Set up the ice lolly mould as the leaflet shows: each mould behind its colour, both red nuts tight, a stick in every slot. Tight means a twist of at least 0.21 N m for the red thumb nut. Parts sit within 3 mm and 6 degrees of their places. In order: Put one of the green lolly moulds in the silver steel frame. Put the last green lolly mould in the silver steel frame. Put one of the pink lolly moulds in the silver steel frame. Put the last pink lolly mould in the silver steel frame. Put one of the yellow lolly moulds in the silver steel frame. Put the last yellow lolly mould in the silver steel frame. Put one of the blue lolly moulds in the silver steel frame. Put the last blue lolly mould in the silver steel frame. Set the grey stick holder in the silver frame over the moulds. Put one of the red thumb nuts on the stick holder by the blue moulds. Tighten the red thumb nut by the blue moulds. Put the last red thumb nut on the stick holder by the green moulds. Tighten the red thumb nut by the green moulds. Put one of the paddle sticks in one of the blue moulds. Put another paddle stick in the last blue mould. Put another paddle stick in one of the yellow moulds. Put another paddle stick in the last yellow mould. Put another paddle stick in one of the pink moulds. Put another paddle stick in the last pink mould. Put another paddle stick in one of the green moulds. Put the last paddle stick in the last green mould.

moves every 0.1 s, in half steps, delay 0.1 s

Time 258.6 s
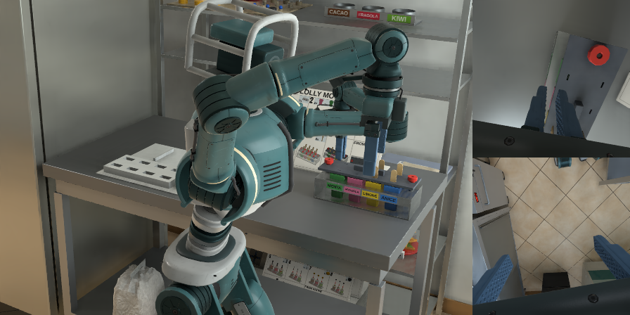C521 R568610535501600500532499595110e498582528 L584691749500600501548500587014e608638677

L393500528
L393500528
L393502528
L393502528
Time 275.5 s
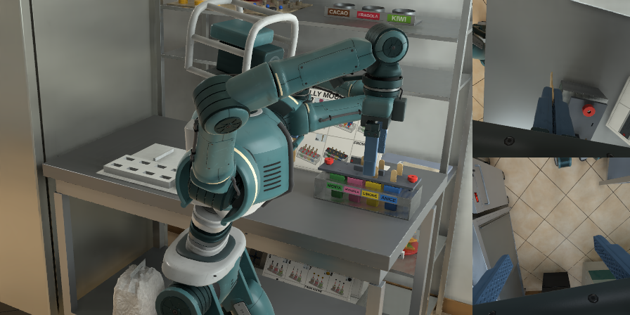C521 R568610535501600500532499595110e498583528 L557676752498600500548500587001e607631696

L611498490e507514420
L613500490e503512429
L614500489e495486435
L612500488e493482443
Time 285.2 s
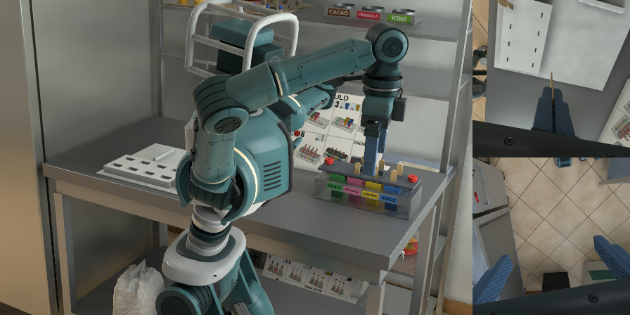C521 R568610535501600500532499595110e498582528 L504676778498600500548500588001e570640753

L611502490e588472426
L611498490e579468421
L609498489e570464417
L609500489e562472415
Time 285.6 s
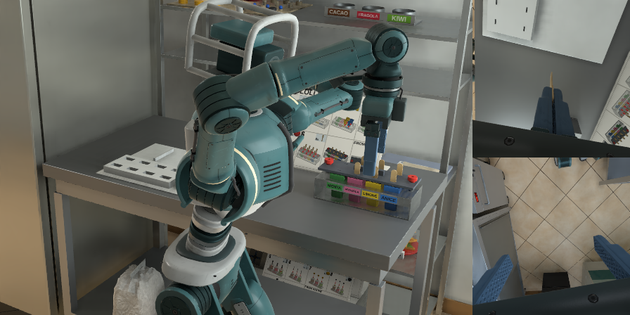C521 R568610535501600500532499595110e498583528 L530676776498600501548500588001e591634733

L611500490e554490417
L611500490
L611500490
L609500489e529478422
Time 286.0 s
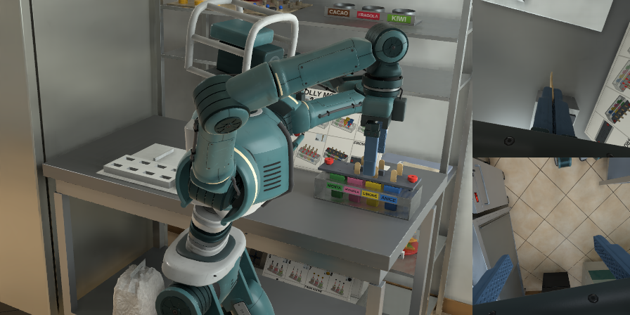C521 R568610535501600500532499595110e498583528 L550676774498600501548500588001e600633720

L608498490e523478429
L609498489
L608500490
L610500491
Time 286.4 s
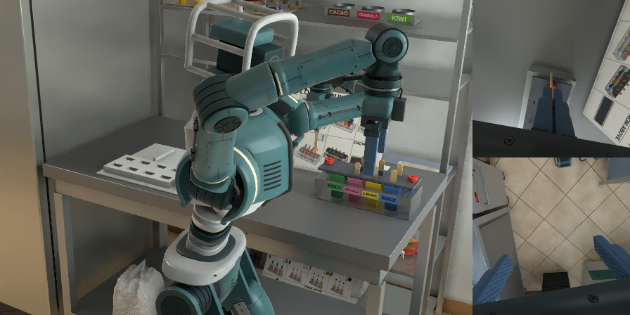C521 R568610535501600500532499595110e498582527 L573676771498600501548500588001e605631705

L604502490
L586512490
L564522493
L538526497
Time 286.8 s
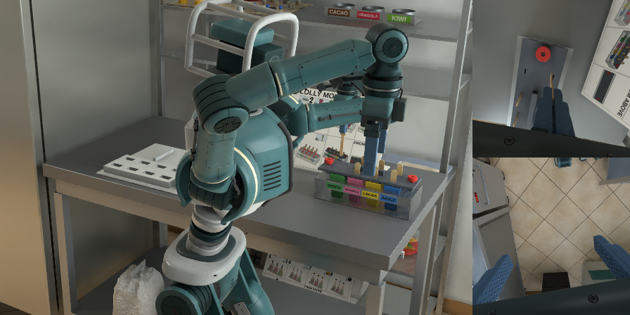C521 R568610535501600500532499595110e498582527 L595678769499600501548500588001e607633695

L513524500
L502514501
hold
L500500500
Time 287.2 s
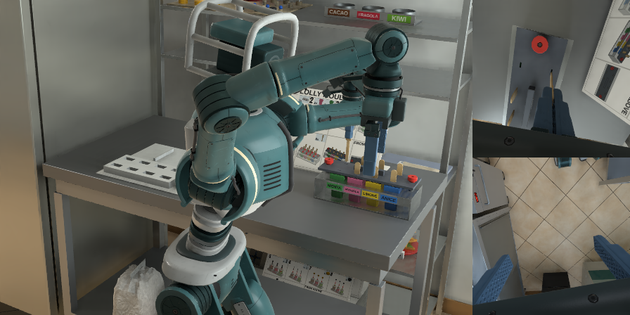C521 R568610535501600500532499595110e498582527 L596682769499600501548500588001e607634695

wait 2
L499504502
L497510501
L497514501
L500514500
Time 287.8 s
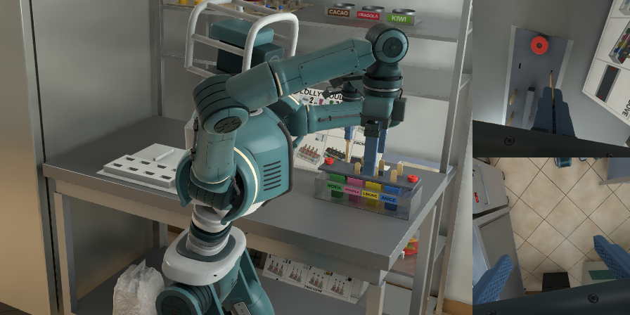C521 R568610535501600500532499595110e498582527 L596683769499600501548500588001e607635695

L500510500
hold
hold
hold
L500512500
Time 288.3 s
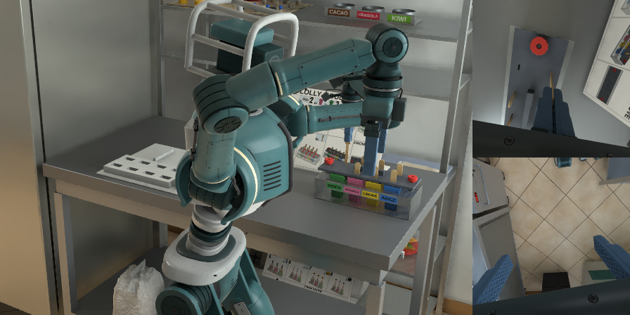C521 R568610535501600500532499595110e498582527 L596685769499600501548500588001e607636695

L502528501
L500548500
L500560500
L500560500
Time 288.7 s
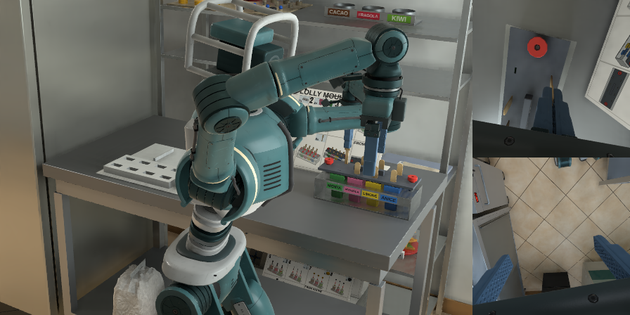C521 R568610535501600500532499595110e498582527 L596692769499600501548500587001e608638695

L499550502
L499534502
L500520500
L500510500
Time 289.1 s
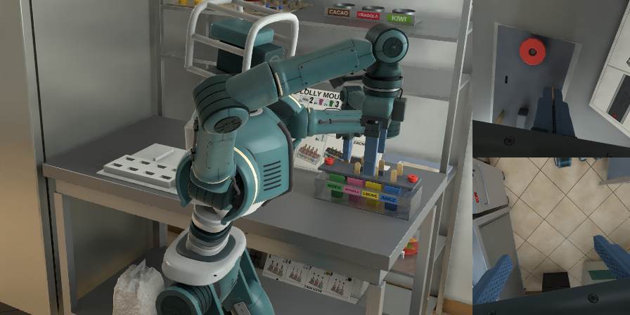C521 R568610535501600500532499595110e498582527 L596701770499600501548500587001e608643695

L500506500500502500514
L500502500500502500513
hold
hold
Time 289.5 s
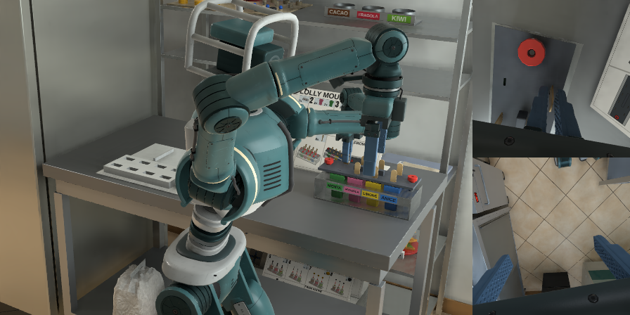C521 R568610535501600500532499595110e498582527 L596702770499600501549500587014e608643695

hold
hold
L500484500
L498464499
L491436500
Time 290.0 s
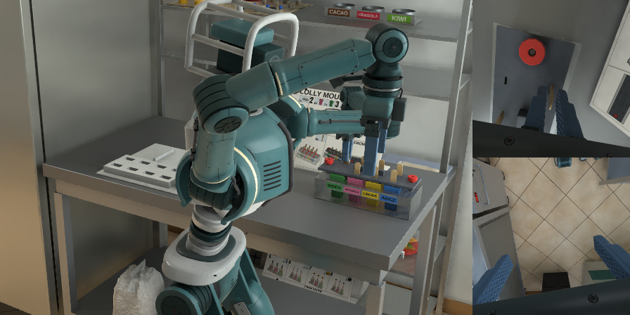C521 R568610535501600500532499595110e498582527 L596700770499600501549500587014e608643695

L478420500
L443436498
L410468496e496488521
L391492498e495500531
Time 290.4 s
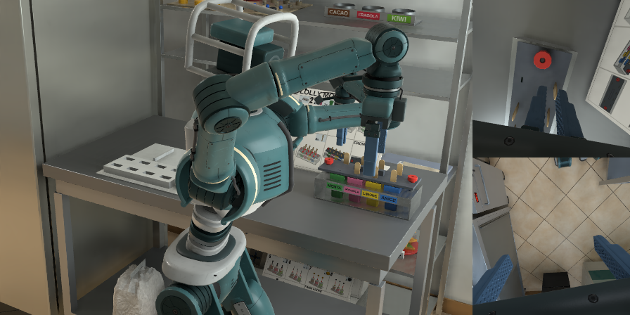C521 R568610535501600500532499595110e498582527 L588687769499600501549500587014e607636696

L389500497
L389500497
L389500497
L387500496
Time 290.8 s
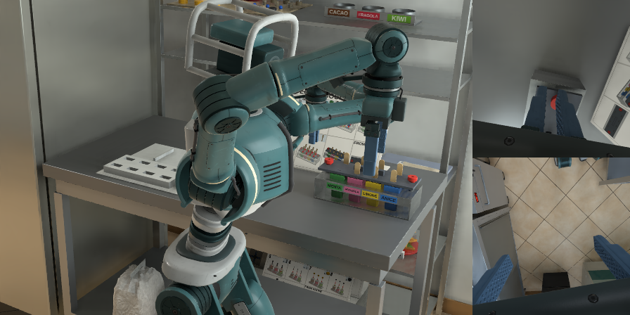C521 R568610535501600500532499595110e498583528 L564686769499600501549500587014e606636704

L389502497
L389502497
L389500497
L389500497
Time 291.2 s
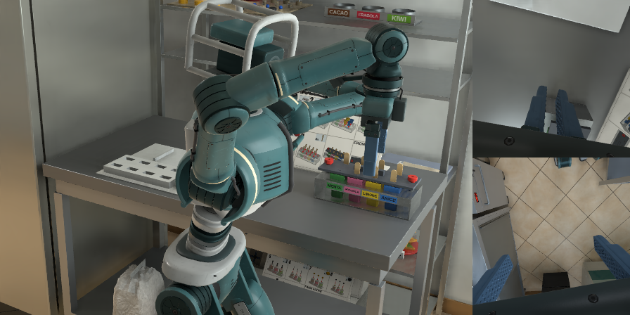C521 R568610535501600500532499595110e498583528 L541686768499600500549500587014e601634718

L388500499e445508586
L388502499
L389500497502498501500
L389500497
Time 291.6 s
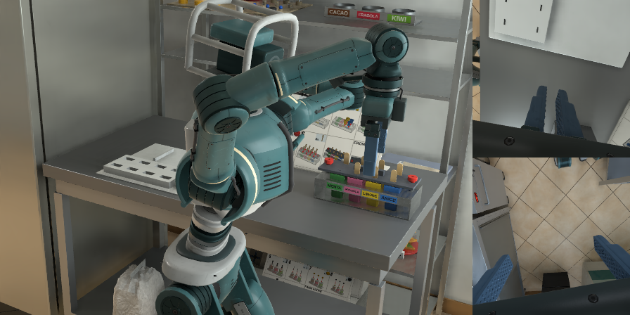C521 R568610535501600501532499595110e498582528 L517686767499600500549500587014e589635736

L389500497
L389502497
L389502497
L389500497
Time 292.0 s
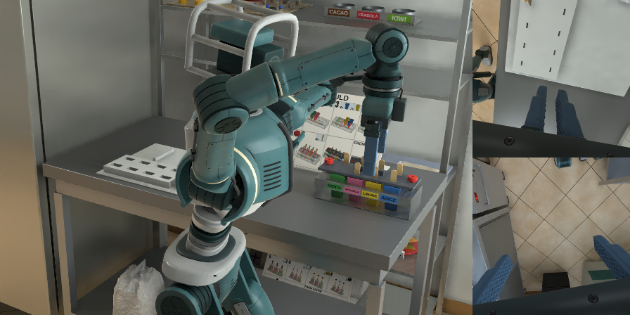C521 R568610535501600501532499595110e498582528 L491686767499600500549500587014e565638755

L389500497
L389506497
L398514497
L427534498
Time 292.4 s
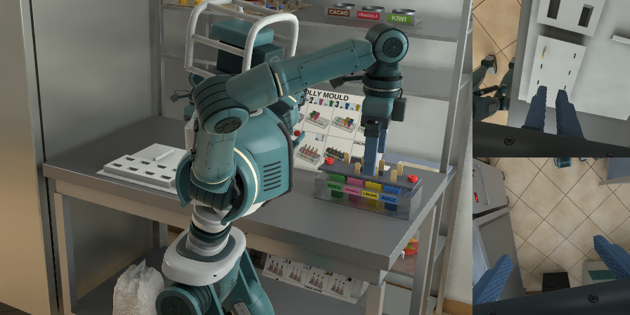C521 R568610535501600501532499595110e498582528 L471687766499600500548500587014e548642761

L458550499
L484548501
L496530500
L500514500
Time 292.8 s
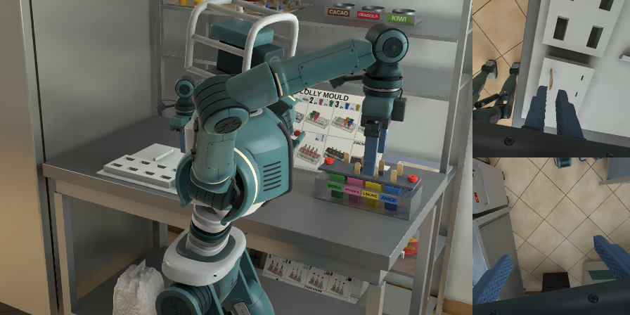C521 R568610535501600500532499595110e498582528 L463696766499600500549500587014e538645763

hold
hold
L500514500
L500528500
